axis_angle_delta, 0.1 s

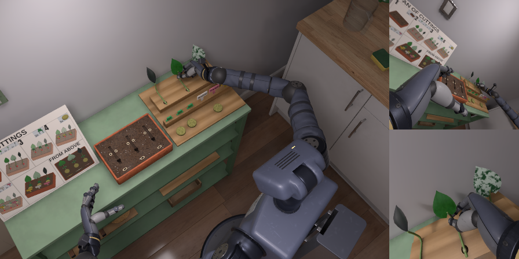R 743 -331 73, 58 60 -55, 65 -75 -13, 0, tips 15 37 124, 16 53 125, 6 44 69, -10 40 61, -21 39 55. L 516 303 254, 1 -98 -19, -100 -2 6, 96, tips 15 12 123, 21 -106 124, 4 -106 125, -13 -107 122, -28 -104 102. Base. Camera 56 451 1480, 29 -38 -88, -78 -63 2

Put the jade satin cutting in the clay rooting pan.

right position: 0.0 0.0 0.2; thumb: 0.1 0.7 -0.2; index: 0.1 -0.7 -0.3; middle: 0.0 0.0 -0.2; ring: 0.0 0.0 -0.2; little: 0.1 0.0 -0.1
base: 0.0 0.0 0.0
